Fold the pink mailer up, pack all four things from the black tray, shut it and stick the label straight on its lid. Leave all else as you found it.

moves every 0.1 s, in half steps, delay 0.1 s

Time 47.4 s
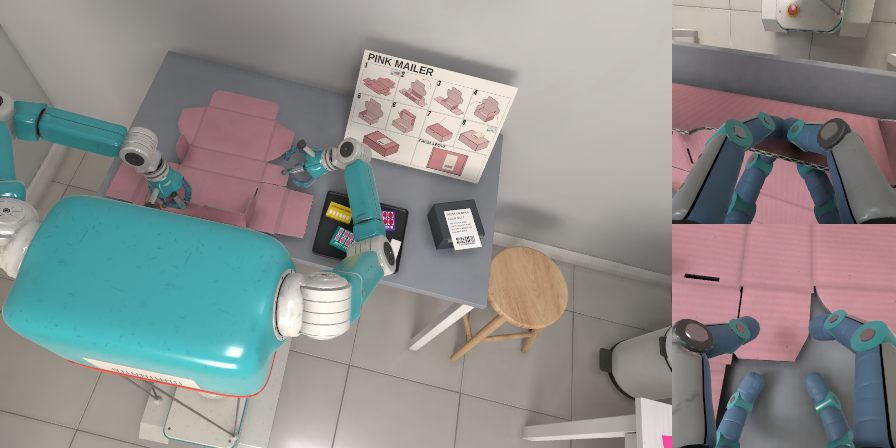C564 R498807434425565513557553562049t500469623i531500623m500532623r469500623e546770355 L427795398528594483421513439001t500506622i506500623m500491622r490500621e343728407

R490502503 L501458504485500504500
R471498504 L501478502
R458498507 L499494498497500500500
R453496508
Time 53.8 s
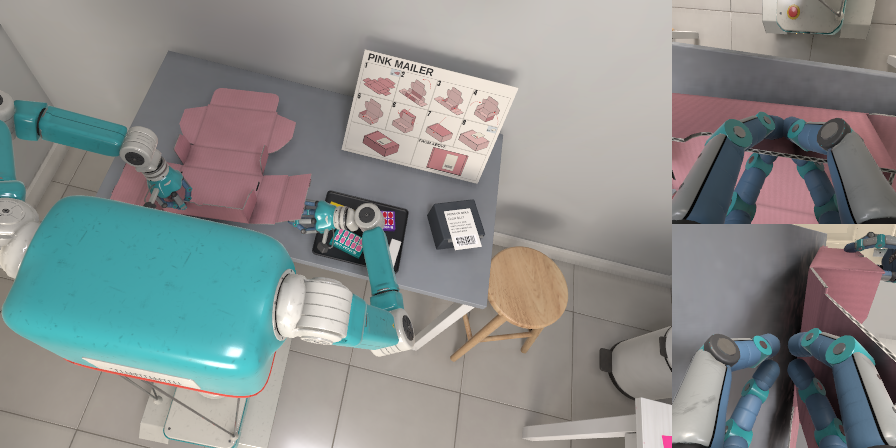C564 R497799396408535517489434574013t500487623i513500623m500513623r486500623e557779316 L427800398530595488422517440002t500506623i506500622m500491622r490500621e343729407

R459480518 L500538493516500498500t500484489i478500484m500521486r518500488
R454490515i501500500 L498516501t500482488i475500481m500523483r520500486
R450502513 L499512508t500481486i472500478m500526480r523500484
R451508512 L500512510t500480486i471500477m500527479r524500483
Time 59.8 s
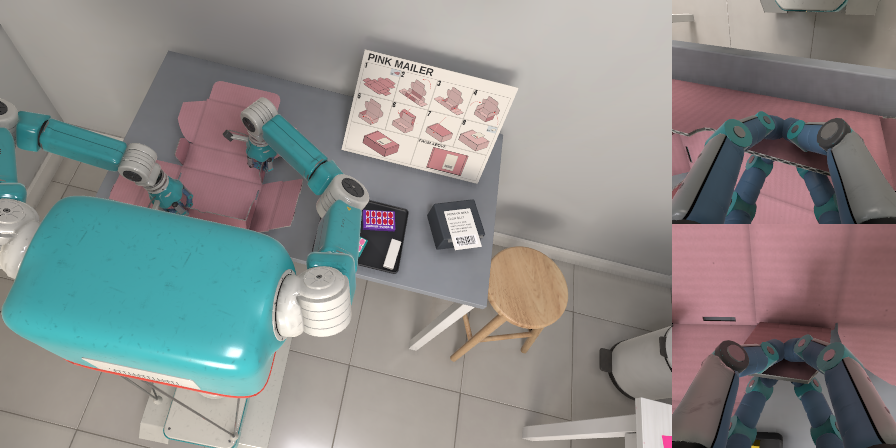C564 R477800431500600500583500556003t500492623i508500623m500509623r491500622e527749381 L428803397531595494421523442001t500505622i506500622m500491622r490500620e342732406

R486502455522500496500
R487510452522500496500
R486520451522498496500m501486493r510500495
R488528451519498496500e519526476
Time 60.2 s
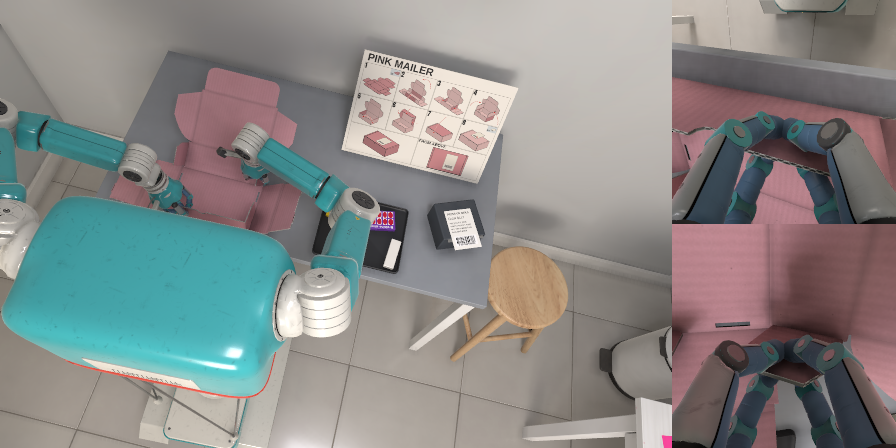C564 R476800423504598520583485554003t500493623i507500623m500510623r492500622e534754376 L428803397531595494421523443000t500505622i507500622m500491622r490500620e342732406

R489536456519498496500m500485492r511500494e515526476 Le507500502
R490542460522498496500e510530473
R494548465522498496500
R495544476515498496500
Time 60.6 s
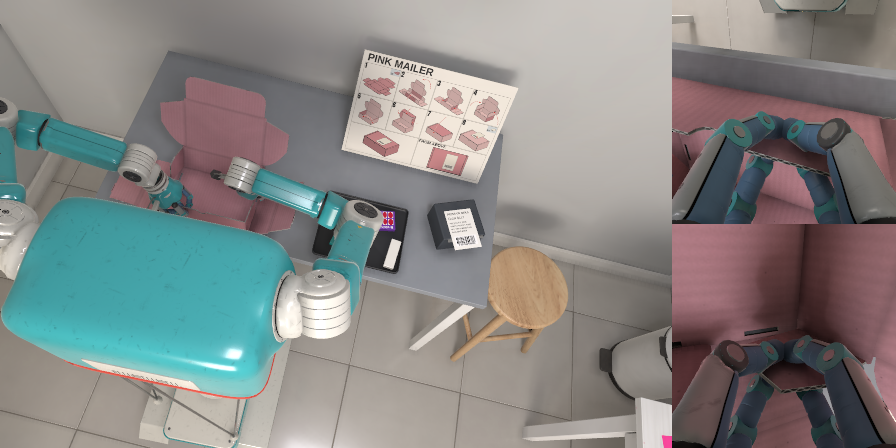C564 R474804414508592538582473550004t500492623i507500622m500510623r492500622e537759371 L428803397531595495421523443000t500505622i506500622m500491622r490500620e343731406

R498530491506498498500
hold
hold
hold
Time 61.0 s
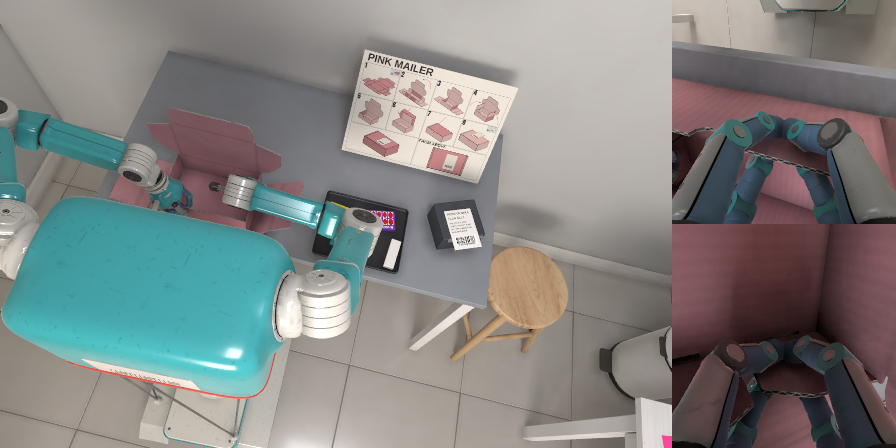C564 R473808412509590543582469549004t500492623i507500622m500510623r492500622e538762368 L428803397531595495421523443001t500505622i506500622m500491622r490500620e343731406

L495508494
L491504482t500482488i474500480m500525482r522500485
L492502483t500494496i490500494m500509495r508500495
Lt500500499i501500500m500499500r499500500
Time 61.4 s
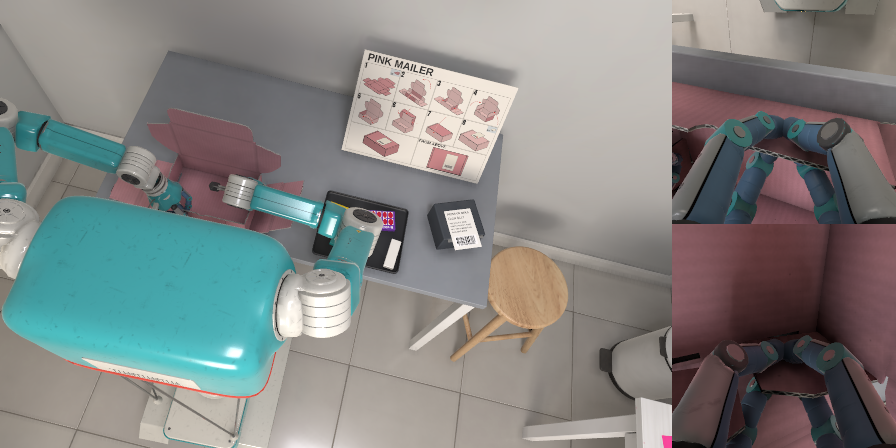C564 R473808412508590543581469549004t500492623i507500622m500509623r492500622e538762368 L427803395531595496422523443001t500506623i507500623m500492622r490500621e342731406

Rm500487493 Lt500502500i502500500m500498500r498500500
Lt500502500i503500500m500496500r497500500
Lt500503500i504500500m500496500r496500500
Lt500515500i515500500m500486501r485500502
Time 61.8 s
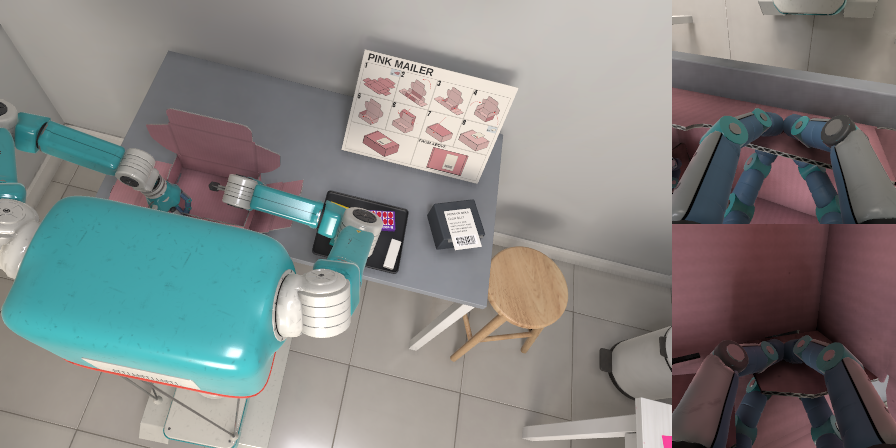C564 R473808412508590543581469549004t500492623i507500622m500509623r492500622e538762368 L427803394531595495422522442007t500509623i510500623m500489622r488500621e342732406

Lt500523499i526500499m500479501r473500502
Lt500527500i536500497m500473501r470500502
Lt500524500i538500495m500476501r475500501
Li522500498m500484500r487500500
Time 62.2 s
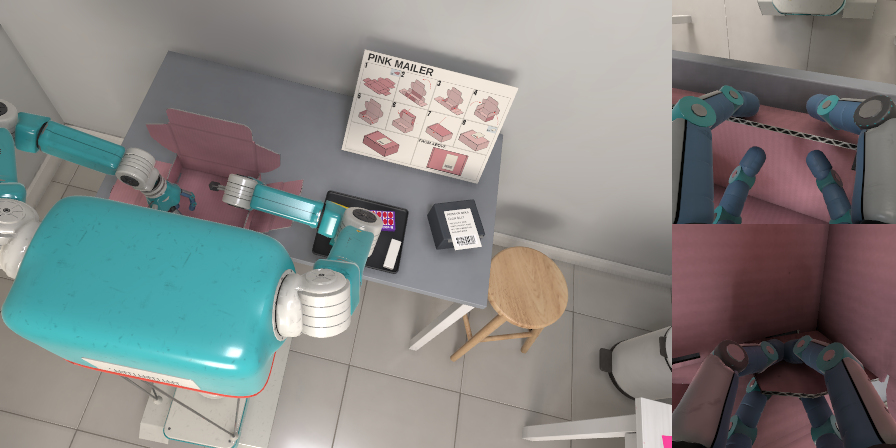C564 R473808412508590543581469549004t500492623i507500622m500509623r492500622e538762368 L427803395531595495422522442053t500534623i537500622m500467623r462500623e342732406

Li504500501r496500500
Li494500503
Lr501500500
L500496500i494500502
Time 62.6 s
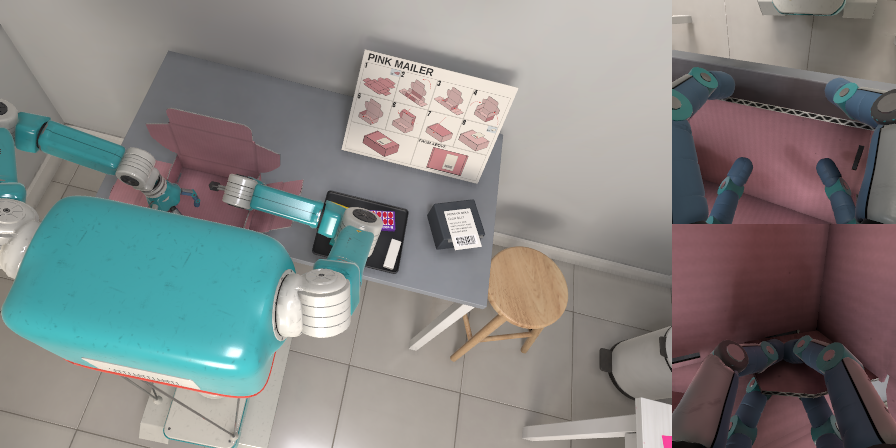C564 R473808412508590543581469549004t500492623i507500622m500509623r492500622e538762368 L427803395531595495422522442076t500545623i549500622m500456623r454500623e342732406

L498486497496502498500i494500501
L497472492492504493500
L494466489491504492500i496500500
L494466489490504493500i500500499
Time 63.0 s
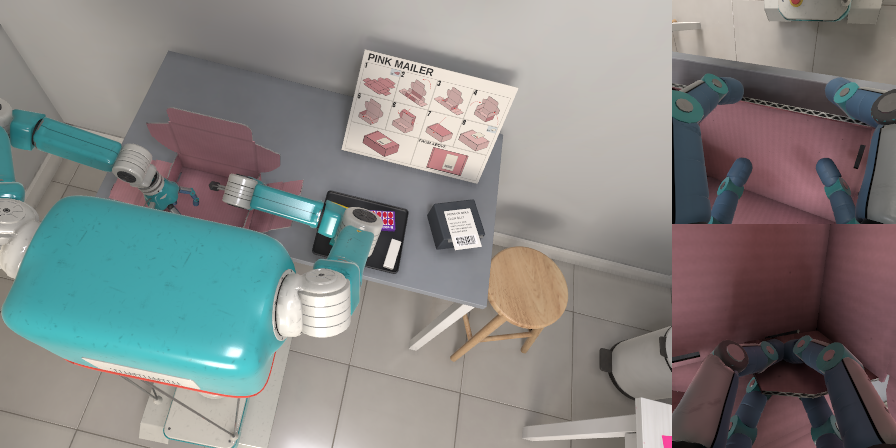C564 R473808412508590543581469549004t500492623i507500622m500509623r492500622e538762368 L426799394533594491421522442076t500545623i544500624m500455623r455500623e340730405

L497464490490504493500
L494464492490504490500i502500500
L483460508489502468500
L472454526487498445500
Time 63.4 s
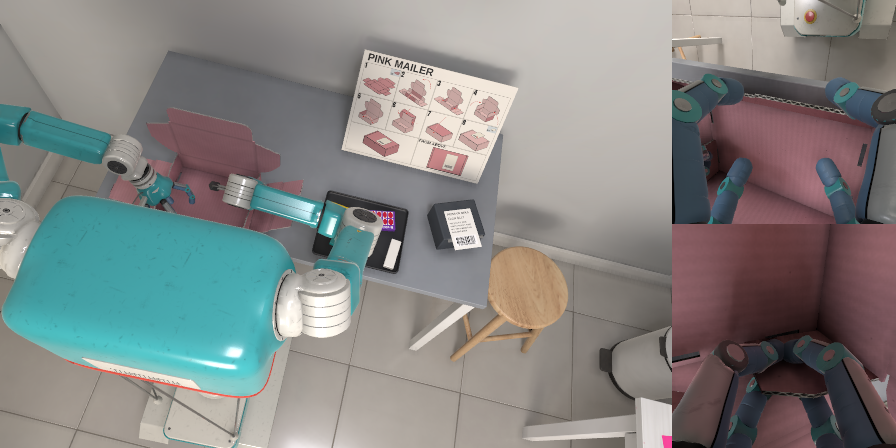C564 R473808412508590543581469549004t500492623i507500622m500509623r492500622e538762368 L425792392541590483422525443076t500545623i544500623m500455623r455500623e336725404

L469462536488494437500e405508416
L479476538491494437500e430542420
Ri487499492r511499493 L484486539493496438500e452566426
Ri487499492r511499493 L486492541495496436500e473592428
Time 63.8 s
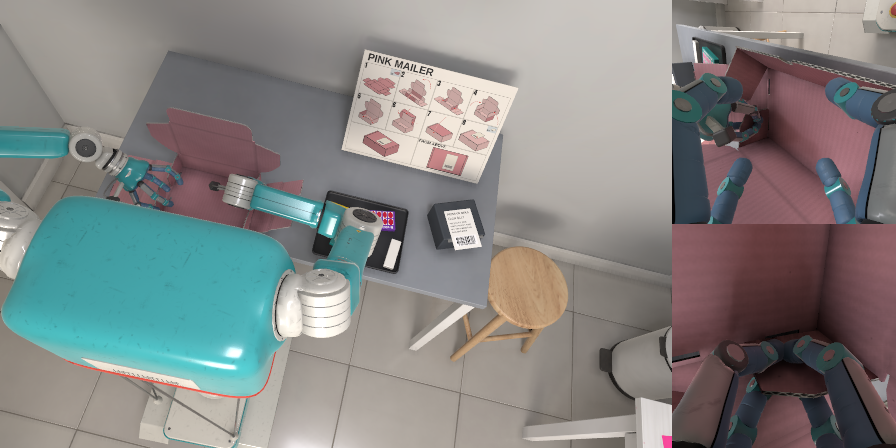C564 R473808412508590543581469549004t500492623i507500622m500509623r492500622e538762368 L420784399576561479441552438076t500545623i545500623m500455623r455500623e317727388

Ri487499493m500487494r511499494 L487496542495498434500
Ri487499493r511499494 L488496531496498451500
Ri487499493r511499494 L496496511498498477500
Ri487499493r511499494 L503498500
